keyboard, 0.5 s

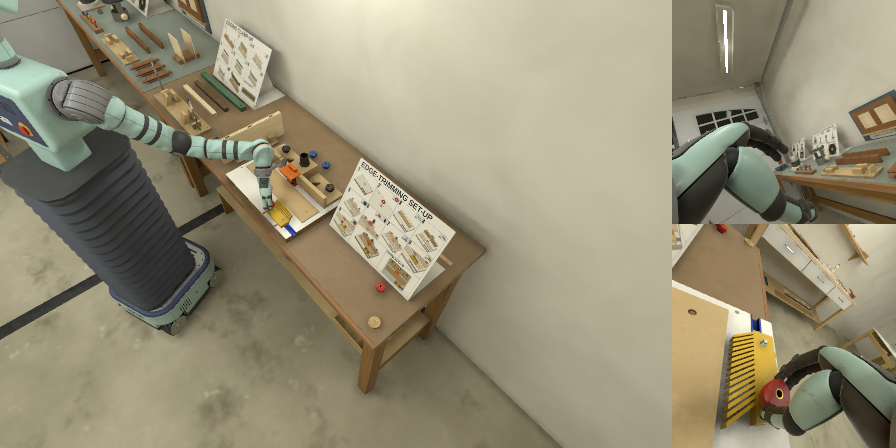R -259 1117 951, 1 100 0, 0 0 -100, 28, tips 15 22 104, 21 62 105, 6 62 105. L -1363 930 1529, 23 61 76, 27 71 -65, 60, tips 12 -3 104, 18 -76 105, 4 -76 105. Base. Camera 1182, 0 80 61, 100 0 0

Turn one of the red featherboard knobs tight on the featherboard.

R> d1 f1 e24 x15 middle 0 1 1 L> r1
